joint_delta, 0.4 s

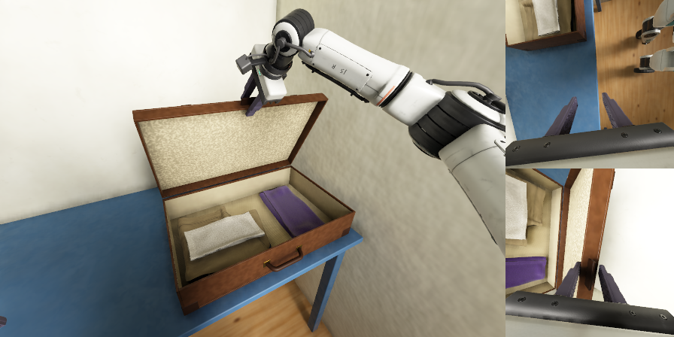R joints 108 40 -80 73 -109 71 -58, 718 -274 472, 77 3 -63, 63 3 77, 43. L joints 121 65 -102 133 -82 86 -16, 378 238 272, 25 -3 -97, -96 -11 -25, 60. Torso joints 402. Base. Head -24 30. Camera 153 -37 597, 79 -36 -50, -41 -91 0

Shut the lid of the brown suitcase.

R494559502611492517551499 L500500500500500500500500 B500500500 E501500
